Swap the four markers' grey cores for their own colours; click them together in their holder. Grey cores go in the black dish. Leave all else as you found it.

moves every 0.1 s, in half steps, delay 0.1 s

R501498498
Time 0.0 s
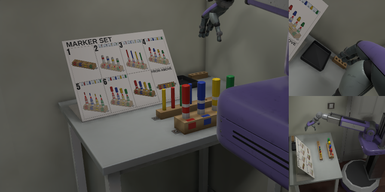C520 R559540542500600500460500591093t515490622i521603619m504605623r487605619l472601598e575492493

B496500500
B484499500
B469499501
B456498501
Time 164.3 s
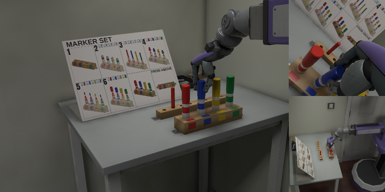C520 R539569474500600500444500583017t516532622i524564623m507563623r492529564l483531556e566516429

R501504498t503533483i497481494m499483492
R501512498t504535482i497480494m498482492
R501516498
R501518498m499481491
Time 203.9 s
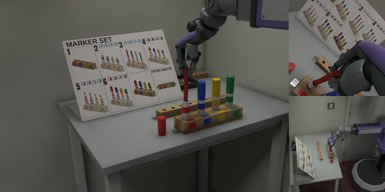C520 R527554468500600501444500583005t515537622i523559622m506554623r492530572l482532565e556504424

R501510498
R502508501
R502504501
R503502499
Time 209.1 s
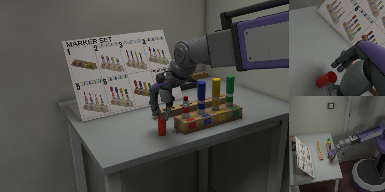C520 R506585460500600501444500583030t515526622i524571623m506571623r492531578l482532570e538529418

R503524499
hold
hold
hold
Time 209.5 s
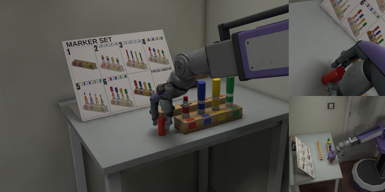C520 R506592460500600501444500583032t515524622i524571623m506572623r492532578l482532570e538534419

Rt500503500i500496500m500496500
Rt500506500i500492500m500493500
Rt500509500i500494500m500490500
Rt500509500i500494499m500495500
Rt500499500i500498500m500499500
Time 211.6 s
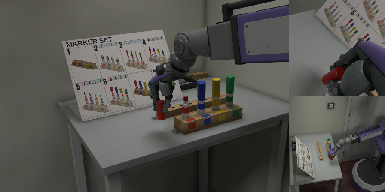C520 R506576460500600501444499583017t515530622i524562623m506563622r492528565l483531557e539522418

R510406503t503524489i498488496m500489495
R534426513t503525489i497487496
R559448522m500488495
R574476530i497486496
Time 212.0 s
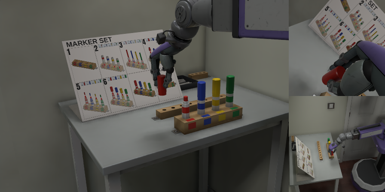C520 R509558461500600501444500583016t515531621i524563623m506563622r492529564l483531557e541507419

R577494530
R564504525
R545504517500500500500
R525500509
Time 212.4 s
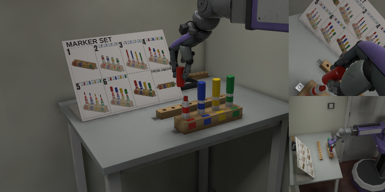C520 R523555467500600501444500583017t515531621i523563623m507563623r492529564l483531557e553505423

hold
hold
hold
R500514500
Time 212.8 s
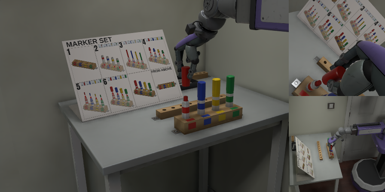C520 R526555468500600500444500583017t515531621i523563623m507563623r492529564l483531557e555505424

R500526500
R498530499
R499524497
R501522498
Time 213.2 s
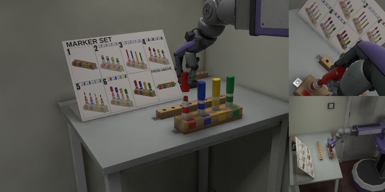C520 R525560468500600500444500583017t515531621i523563623m507563623r492529564l483531557e555508424

R503522499
R502520501
R500516500
R501514498
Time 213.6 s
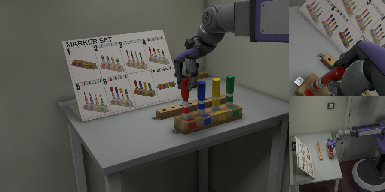C520 R525565468500600501444500583017t515531621i523563623m507563623r492529564l483531557e555512424

R503512499
R503512499
R503512499
hold
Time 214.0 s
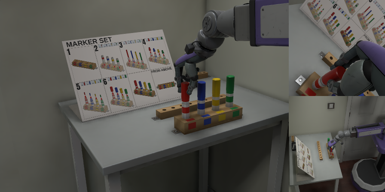C520 R525568468500600500444500583017t515531621i523563623m507563623r492529564l483531557e555515424

hold
hold
R500506500
R500512500t504531485i498482495m499484493
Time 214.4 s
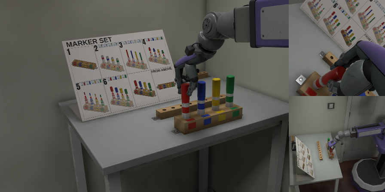C520 R526569468500600501444500583017t515531621i523563623m507563623r492529564l483531557e555516424

R501514498t505532483i498481494m499483492
R503518499i497481494
R503524499
R502528501
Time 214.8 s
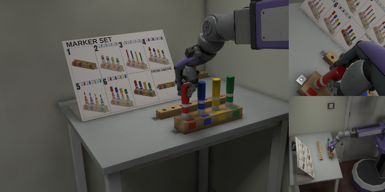C520 R525570468500600501444499583016t515531621i524562623m507563622r492529564l483531557e555517424

R500528500
hold
R503514499
R502506501
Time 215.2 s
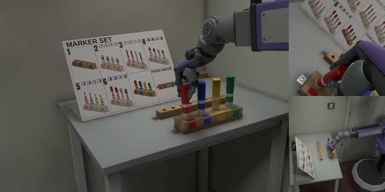C520 R525571468499600501444499583016t515531620i524562623m507562622r492529564l483531557e555518424

R500496500
R500488500
R502482501
R503480499
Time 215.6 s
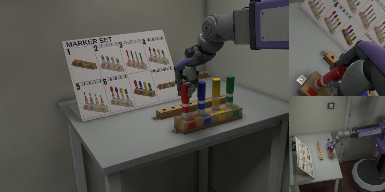C520 R525570468500600501444500583016t515531621i524562623m507562622r492529564l483531557e555517424

R503486499
hold
hold
hold
R501508498
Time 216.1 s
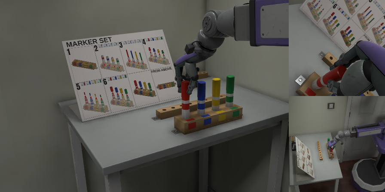C520 R525568468500600500444500583016t515531621i524562623m507562622r492529564l483531557e555515424

R501516498
R501516498
R503512499t503526489i498486496m499487495
Rt501509497i499495499m500496498r500500499
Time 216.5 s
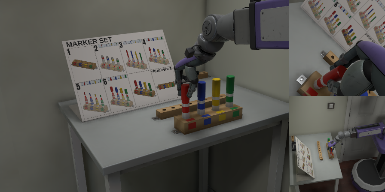C520 R525571468500600500444500583016t515531621i524562623m507562622r492529564l483531557e555517424

R502502501t500499500i500501500m500501500r499500500
Rr499500500
Ri500501500m500501500r500500499
Rt500500499m500501500r500500499
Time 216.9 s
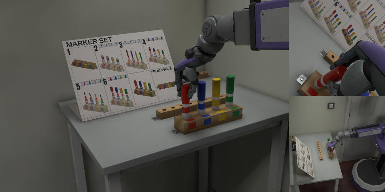C520 R525571468500600501444500583020t515529621i524564623m507564622r492529565l483531557e555517424

R501500498t500498500i499503500m500503500
Rt500493500i499507500m500508500r500500503l500500504
Rt500492501i499509500m500510501r500501507l500500505
Rt500495501m500506501r500501505l500501509
Ri500503500r500500503l500501506
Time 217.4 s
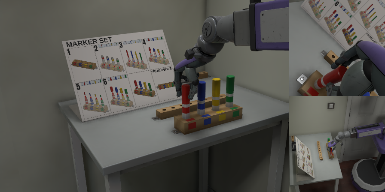C520 R525571468500600500444500583033t515523621i524570623m507572622r492529568l482531560e555518424

Rr500501503
R502496501r499501503l500501502
R503480499r499501503l500501502
R503460499m499500500r500501503l500501502
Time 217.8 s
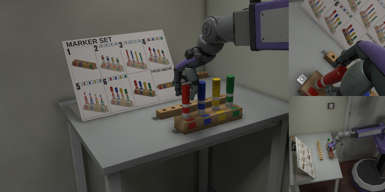C520 R525571468500600500444500583037t515521622i523573623m507574623r492530573l482532565e555518424

R503440499r500501503l500501502
R503428499t500499500i500502500m500502500r500501503
R507424499498506499500t500495500i500505500m500505500l500500504
R513422500496514500500t500492500i500509500m500508500
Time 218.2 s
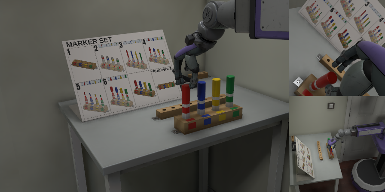C520 R526560468500600501444499583038t515521622i524574623m506574623r491531577l482533568e555509424

R526428498492524498500t500490500i500509500m500509500
R538434497490532497500
R552442496490534497500i500503500
R561450496490536497500
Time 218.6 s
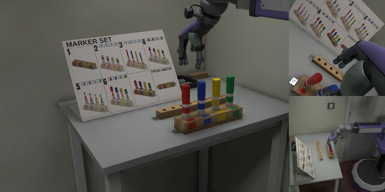C520 R530545468501600496458504591058t515511622i524584623m506584623r491532579l482532571e556496423

R565454496490536497500
R566456494490536497500
R565456493491534495500
R562458494491532495500
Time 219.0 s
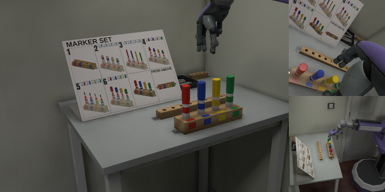C520 R543535466500599489482511598060t515510622i524585623m506585623r491532579l482532571e561487422

R552466496493528496500
R539474498495522497500
R523486499496512498500
hold
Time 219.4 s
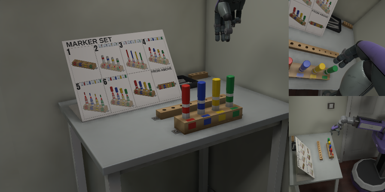C520 R553528465499599484502516599060t515510622i524585623m506585623r491532579l482532571e565480423

hold
hold
hold
hold
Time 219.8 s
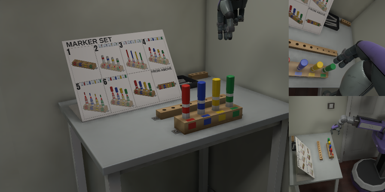C520 R554528465500599483504517599060t515510622i524585623m506585623r491532579l482532571e565479423

hold
hold
hold
hold
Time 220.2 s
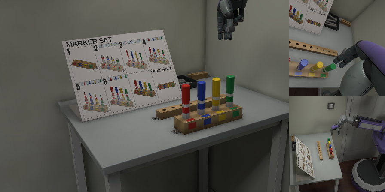C520 R554528465500599483504517599060t515510622i524585623m506585623r491532579l482532571e565479423

done
